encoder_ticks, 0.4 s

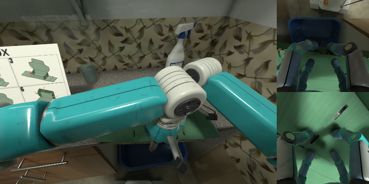R joints 14 6 -25 90 13 -97 -59, 385 -148 17, 3 5 -100, 3 100 5, 50, tips 0 -32 124, 31 0 123, 0 32 123, -31 0 123. L joints 34 -5 -65 80 29 -96 39, 283 -63 43, 0 0 -100, -81 59 0, 40, tips 0 19 123, 21 0 124, 0 -34 125, -33 0 126. Torso joints 646. Base. Head 0 45. Camera 156 0 383, 71 0 -71, 0 -100 0
2210,2113,1763,3077,2195,943,1382,50,0,-32,124,31,0,123,0,32,123,-31,0,123,2439,1993,1310,2964,2375,953,2497,40,0,19,123,21,0,124,0,-34,125,-33,0,126,646,0,0,2048,2049,2559

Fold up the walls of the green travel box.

2203,2115,1764,3068,2199,959,1378,51,0,-33,124,40,0,125,0,32,122,-31,0,123,2441,1992,1312,2962,2376,952,2496,20,0,19,123,10,0,119,0,-13,122,-13,0,122,646,0,0,2048,2048,2559
